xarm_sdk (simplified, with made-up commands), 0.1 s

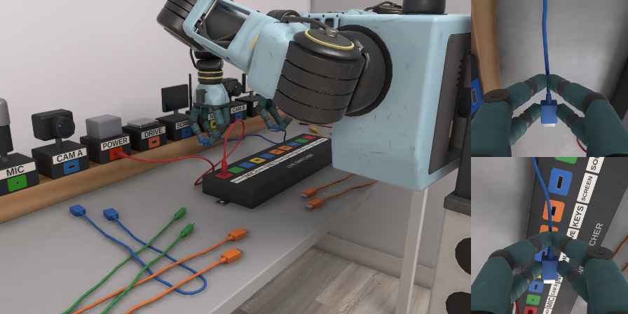R 404 -100 111, 0 0 -100, -94 -34 0, 0, tips 19 -3 130, 19 6 132, -19 15 131, -19 -14 131. L 540 -6 66, 0 0 -100, -97 -22 0, 0, tips 18 3 131, 19 -8 132, -19 -15 131, -19 14 131. Base. Camera -245 693 369, 67 -67 -32, -71 -71 0
right.set_servo_cartesian([403.8, -100.3, 110.8, 179.8, -0.2, -70.0])
right.set_gripper_position(0)
right.move_thumb(18.7, -3.0, 130.2)
right.move_index(18.6, 5.7, 131.6)
right.move_middle(-18.6, 14.6, 131.0)
right.move_ring(-18.6, -14.3, 130.6)
left.set_servo_cartesian([540.4, -6.5, 66.4, 179.8, 0.3, -77.0])
left.set_gripper_position(0)
left.move_thumb(18.4, 2.8, 131.4)
left.move_index(18.6, -8.4, 132.1)
left.move_middle(-18.6, -14.9, 130.5)
left.move_ring(-18.6, 14.0, 130.6)
base.move(0.0, 0.0, 0.0)

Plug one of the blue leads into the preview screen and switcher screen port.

right.set_servo_cartesian([404.4, -100.1, 132.2, 180.2, 0.1, -69.5])
right.move_thumb(18.7, 29.4, 104.8)
right.move_index(18.6, -40.3, 85.7)
right.move_middle(-18.6, -32.1, 91.6)
right.move_ring(-18.6, 32.1, 91.9)
left.set_servo_cartesian([541.0, -6.6, 102.7, 179.8, 0.3, -78.0])
left.move_thumb(18.4, -31.1, 104.6)
left.move_index(18.6, 38.6, 87.1)
left.move_middle(-18.6, 30.8, 92.8)
left.move_ring(-18.6, -31.8, 91.9)
base.move(0.0, 0.2, 0.0)
